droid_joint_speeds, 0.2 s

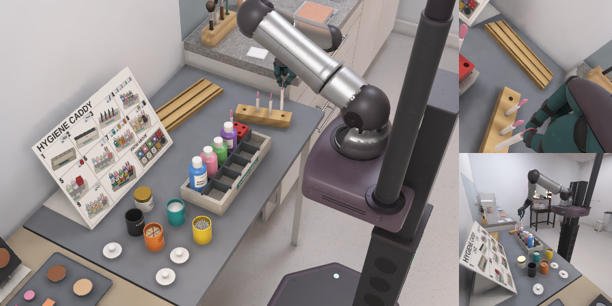R joints 10 70 -61 109 115 80 -130, 407 -311 184, 7 0 -100, 99 8 7, 0, tips 15 39 124, 17 51 125, 7 44 67, -10 40 59, -21 40 54. Torso joints 817. Base. Camera -170 1067 1357, 35 -61 -71, -87 -49 0

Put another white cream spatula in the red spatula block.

[-0.72, -0.41, -0.22, 0.45, -0.02, -0.33, 0.45, 1.00, 0.000, 0.000, 0.000, 0.000, 0.000, 0.000, 0.000, 0.000, -0.010, 0.000, 0.000, 0.000, -0.001, 0.004, -0.006, -0.001, 0.000, 0.000, 0.00]
